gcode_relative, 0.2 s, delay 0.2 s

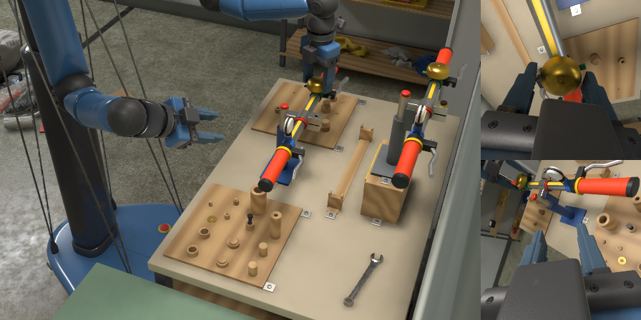R 519 -262 288, 43 75 -50, 51 -66 -55, 42. L 636 111 211, 1 0 -100, -89 45 -1, 61. Base. Camera 1016 -1218 1088, -32 70 -64, 91 40 -1

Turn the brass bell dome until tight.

T2 G91 G1 X0.2 Y-0.3 Z-0.4 A-0.5 B-0.1 C22.0 S60.6
